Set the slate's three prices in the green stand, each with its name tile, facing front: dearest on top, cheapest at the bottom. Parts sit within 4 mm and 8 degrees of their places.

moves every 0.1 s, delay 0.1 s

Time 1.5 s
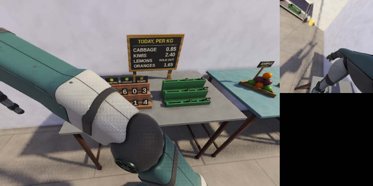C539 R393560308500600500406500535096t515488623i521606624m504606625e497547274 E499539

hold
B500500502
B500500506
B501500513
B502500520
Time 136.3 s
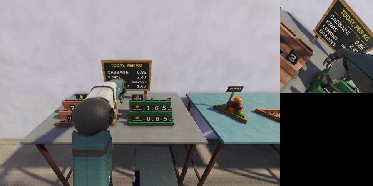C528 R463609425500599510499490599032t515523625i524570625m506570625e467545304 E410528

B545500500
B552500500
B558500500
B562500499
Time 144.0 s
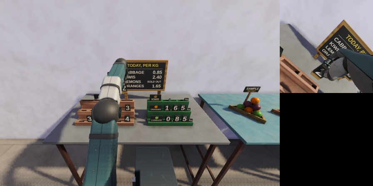C528 R466587444501600507499493600007t515536624i524558625m507558625e468559326 E410528

B429500500
B430500500
B432500500
B436500500
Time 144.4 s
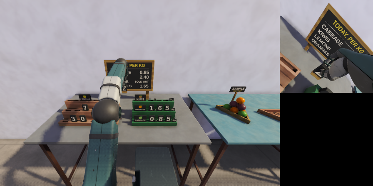C528 R466587444501600507499493600007t515536624i524558625m507558625e468559326 E410528

B440500501
B443500501
B448500500
B453500500
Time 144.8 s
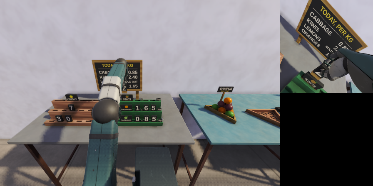C528 R466587444501600507499493600007t515536624i524558625m507558625e468559326 E410528

B459500500
B465500500
Rt503515495i498492497 B472500500
B479500500
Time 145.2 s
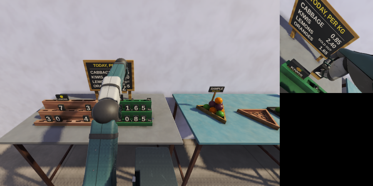C528 R466587444501600507499493600007t515536624i524558625m507558625e468559326 E410528

B487500500
B494500500
hold
hold
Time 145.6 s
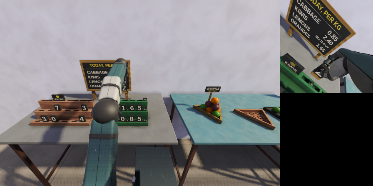C528 R466587444501600507499493600007t515536624i524558625m507558625e468559326 E410528

hold
R499510499
R498520498501500500500
R497528499
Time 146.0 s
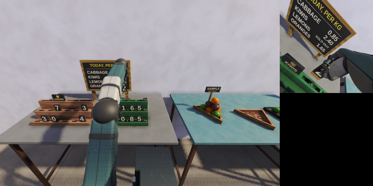C528 R466589444501600507499493600007t515536624i524558625m507558625e468559325 E410528

R498530499501500501500
R499528500
R500521499
R500515499500500500500
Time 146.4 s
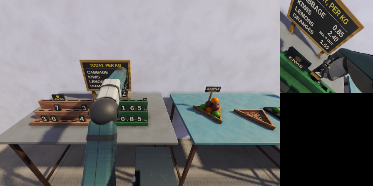C528 R465601443501600508500492600007t515536624i524558625m507558625e468556322 E410528

R500510500
R500509500
R500509500
R500509500
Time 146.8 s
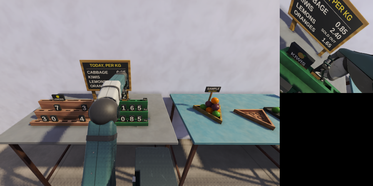C528 R465606443501600508500492600007t516536624i524557625m507558625e468556322 E410528

R500509500
R500505500
hold
hold
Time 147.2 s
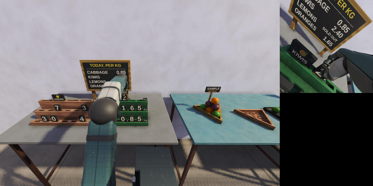C528 R465610443501600508500492600007t516536624i524557625m507558625e468556322 E410528

hold
Rt501508498i499496499m500496499
R500500500t501500500i500499500m500499500
R500499500t500498500i500502500m500502500
R500499500t500496500i500504500m500504500
R500496500t500490500i500510500m500511500
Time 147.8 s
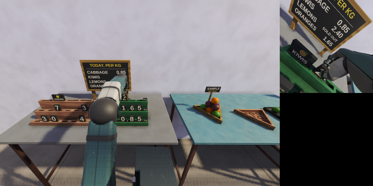C528 R465610443501600508500492600011t516533625i524559625m507559625e468556322 E410528

R500491500t500489500i500511500m500511500
R500484500t500492500i500508500
R500478498m500503500
R500477489
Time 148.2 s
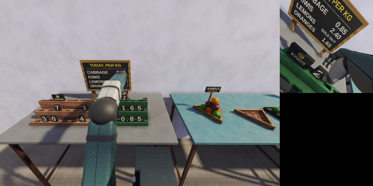C528 R465605443501600508500492600032t515523625i524570625m507570625e468556322 E410528

R499481477
R499490465501500500500
R498501457
R498511455
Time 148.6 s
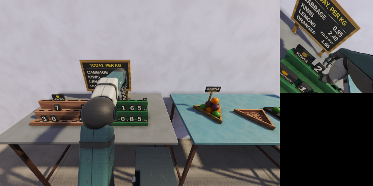C528 R465598432501600510500490600032t515523625i524570625m507570625e468550312 E410528

R498518457500500500500
R499526462
R499532468
R499535477
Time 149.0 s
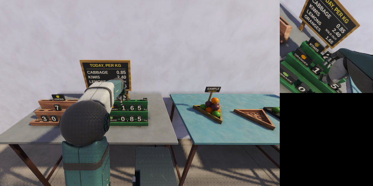C528 R464608414500599511500489599032t515523625i524570625m507570625e468542295 E410528

R499535485500500500500
R499528492
R500520497
R500510500
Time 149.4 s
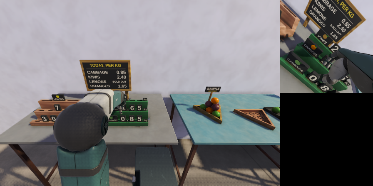C528 R464621408500599511499489599032t515523625i524570625m507570625e468541291 E410528

R500503500
hold
R500500500
hold
B506500500
B516500500
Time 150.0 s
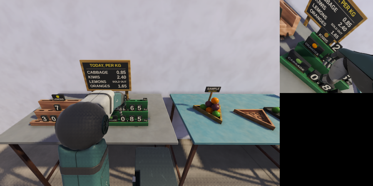C528 R464623408500599511499489599032t515523625i524570625m507570625e468541292 E410528

B528500500
B539500501
B548500501
B555500501
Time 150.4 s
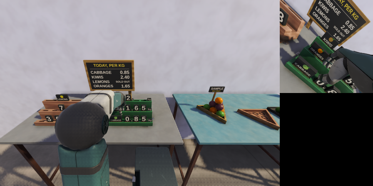C528 R463623408500599511499489599032t515523625i524570625m507570625e467541292 E410528

B561500501
B564500501
B565500501
B564500501
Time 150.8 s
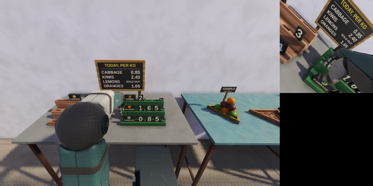C528 R464623408500599511499489599032t515523625i524570625m507570625e468541292 E410528

B561500501
B556500501
B549500500
B540500500
